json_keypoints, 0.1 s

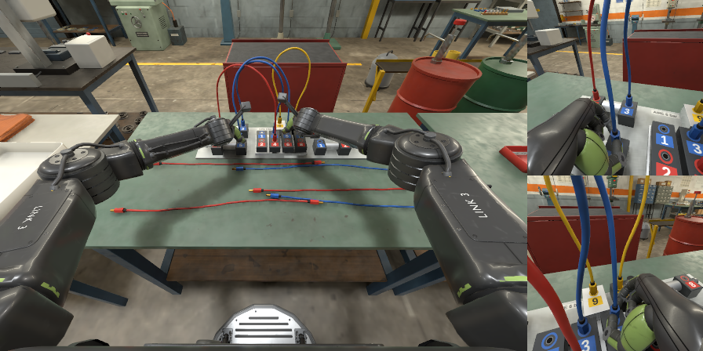R 753 -92 61, 38 43 -82, 81 -58 7, 3, tips 20 34 106, 19 58 108, 7 45 62, -10 44 56, -22 42 51. L 697 87 63, 37 -43 -83, -82 -57 -7, 3, tips 18 -34 107, 18 -58 108, 7 -45 62, -10 -43 56, -22 -42 51. Base. Head 0 49. Camera 101 0 527, 66 0 -75, 0 -100 0
{"right": {"points": [708.3, -143.2, 159.5, 744.1, -85.0, 60.2, 762.6, -98.1, 61.8], "thumb": [20.3, 34.2, 106.3], "index": [19.2, 58.4, 107.9], "middle": [6.7, 45.4, 62.3], "ring": [-9.8, 43.6, 55.7], "little": [-21.8, 41.7, 50.8]}, "left": {"points": [653.1, 138.5, 161.8, 688.2, 80.9, 61.9, 706.7, 93.9, 63.5], "thumb": [18.2, -33.9, 106.8], "index": [18.4, -58.3, 108.0], "middle": [6.7, -44.8, 62.3], "ring": [-10.3, -43.4, 55.9], "little": [-22.0, -42.4, 50.7]}, "base": [0.0, 0.0, 0.000], "head": [0.001, 0.850]}

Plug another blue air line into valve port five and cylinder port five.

{"right": {"points": [708.9, -143.1, 151.3, 744.9, -86.6, 51.2, 761.2, -98.2, 52.6], "thumb": [21.3, 60.2, 88.3], "index": [23.7, 35.3, 91.0], "middle": [6.7, 45.5, 62.4], "ring": [-9.9, 43.7, 55.5], "little": [-21.6, 41.8, 50.6]}, "left": {"points": [654.6, 138.8, 154.2, 689.8, 81.9, 54.1, 706.2, 93.3, 55.3], "thumb": [21.2, -59.2, 88.7], "index": [24.0, -35.3, 91.1], "middle": [6.7, -44.7, 62.2], "ring": [-10.4, -43.5, 56.2], "little": [-21.5, -42.0, 50.2]}}
